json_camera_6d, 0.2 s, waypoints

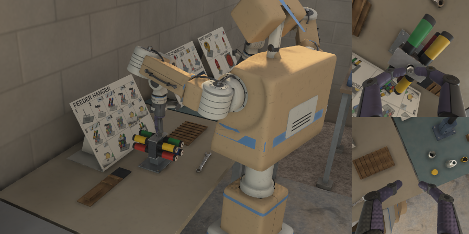R 285 -160 1895, -24 73 64, 80 -23 56, 34, tips 0 -26 146, 0 25 146. L -72 72 1635, -4 90 43, 20 43 -88, 15, tips 0 16 130, 0 -16 131. Base. Camera 894, 4 -90 -43
{"right": {"position": [0.285, -0.160, 1.895], "rotation": [-0.551, -0.648, 0.526, 0.799, -0.228, 0.556], "gripper": 0.034, "thumb": [0.000, -0.026, 0.146], "index": [0.000, 0.025, 0.146]}, "left": {"position": [-0.072, 0.072, 1.635], "rotation": [0.979, -0.047, 0.197, 0.198, 0.427, -0.882], "gripper": 0.015, "thumb": [0.000, 0.016, 0.130], "index": [0.000, -0.016, 0.131]}, "base": [0.000, 0.000, 0.000]}

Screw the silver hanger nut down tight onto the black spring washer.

{"right": {"position": [0.285, -0.159, 1.895], "rotation": [-0.551, -0.649, 0.525, 0.799, -0.229, 0.556], "gripper": 0.034, "thumb": [0.000, -0.025, 0.146], "index": [0.000, 0.025, 0.146]}, "left": {"position": [-0.072, 0.072, 1.635], "rotation": [0.979, -0.047, 0.196, 0.197, 0.428, -0.882], "gripper": 0.010, "thumb": [0.000, 0.016, 0.130], "index": [0.000, -0.013, 0.131]}, "base": [0.000, 0.000, 0.000]}
